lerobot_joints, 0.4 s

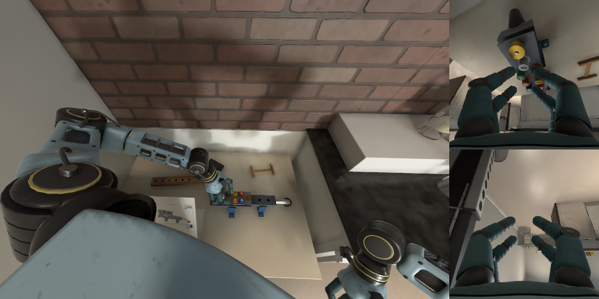R joints 58 66 -94 127 88 -100 136, 191 -268 1063, -61 -20 -76, 31 -95 0, 26, tips 18 -21 131, 19 21 131, -19 20 131, -19 -21 131. L joints 55 68 -98 122 -115 41 65, 328 158 989, 6 -42 -91, 99 15 0, 25, tips 19 21 131, 19 -21 131, -19 -20 131, -19 21 131. Torso joints 924. Base. Camera 117 38 1616, 52 31 -80, 50 -86 0
{"right_j1.pos": 58.1, "right_j2.pos": 65.9, "right_j3.pos": -93.7, "right_j4.pos": 126.5, "right_j5.pos": 88.0, "right_j6.pos": -100.4, "right_j7.pos": 136.3, "right_grip.pos": 23, "right_thumb_x.pos": 18.0, "right_thumb_y.pos": -20.8, "right_thumb_z.pos": 131.3, "right_index_x.pos": 18.6, "right_index_y.pos": 21.1, "right_index_z.pos": 131.2, "right_middle_x.pos": -18.6, "right_middle_y.pos": 20.4, "right_middle_z.pos": 130.8, "right_ring_x.pos": -18.6, "right_ring_y.pos": -20.6, "right_ring_z.pos": 130.8, "left_j1.pos": 54.5, "left_j2.pos": 68.0, "left_j3.pos": -98.0, "left_j4.pos": 122.5, "left_j5.pos": -115.0, "left_j6.pos": 41.2, "left_j7.pos": 65.3, "left_grip.pos": 23, "left_thumb_x.pos": 18.8, "left_thumb_y.pos": 20.8, "left_thumb_z.pos": 131.3, "left_index_x.pos": 18.6, "left_index_y.pos": -20.9, "left_index_z.pos": 131.0, "left_middle_x.pos": -18.6, "left_middle_y.pos": -20.4, "left_middle_z.pos": 131.0, "left_ring_x.pos": -18.6, "left_ring_y.pos": 20.6, "left_ring_z.pos": 130.9, "t1.pos": 923.9, "forward.pos": 0.0, "left.pos": 0.0, "turn_left.pos": 0.0}

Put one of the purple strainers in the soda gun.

{"right_j1.pos": 58.1, "right_j2.pos": 65.9, "right_j3.pos": -93.7, "right_j4.pos": 126.6, "right_j5.pos": 88.0, "right_j6.pos": -100.4, "right_j7.pos": 136.4, "right_grip.pos": 23, "right_thumb_x.pos": 18.0, "right_thumb_y.pos": -20.8, "right_thumb_z.pos": 131.3, "right_index_x.pos": 18.6, "right_index_y.pos": 21.6, "right_index_z.pos": 131.5, "right_middle_x.pos": -18.6, "right_middle_y.pos": 20.1, "right_middle_z.pos": 130.6, "right_ring_x.pos": -18.6, "right_ring_y.pos": -20.7, "right_ring_z.pos": 130.8, "left_j1.pos": 56.5, "left_j2.pos": 84.0, "left_j3.pos": -96.2, "left_j4.pos": 126.3, "left_j5.pos": -98.5, "left_j6.pos": 42.0, "left_j7.pos": 43.7, "left_grip.pos": 23, "left_thumb_x.pos": 18.9, "left_thumb_y.pos": 20.7, "left_thumb_z.pos": 131.3, "left_index_x.pos": 18.6, "left_index_y.pos": -20.8, "left_index_z.pos": 131.1, "left_middle_x.pos": -18.6, "left_middle_y.pos": -20.9, "left_middle_z.pos": 130.6, "left_ring_x.pos": -18.6, "left_ring_y.pos": 21.0, "left_ring_z.pos": 130.7, "t1.pos": 923.9, "forward.pos": 0.0, "left.pos": 0.0, "turn_left.pos": 0.0}
